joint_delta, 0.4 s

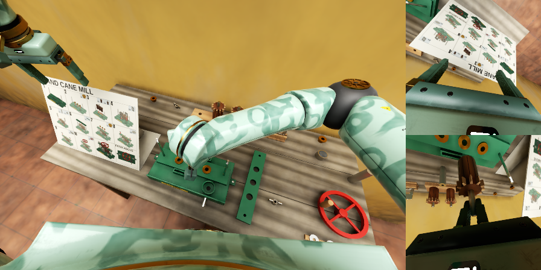R joints 83 7 -98 119 73 -115 136, 400 60 229, 62 17 -76, -26 97 0, 13. L joints 122 69 -112 96 128 -103 58, 483 426 340, 15 1 -99, -1 100 1, 110. Torso joints 376. Base. Camera 125 5 621, 57 4 -82, 6 -100 0

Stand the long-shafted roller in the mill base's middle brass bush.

R468484462505470479549487 L500501500501499500500500 B500500500
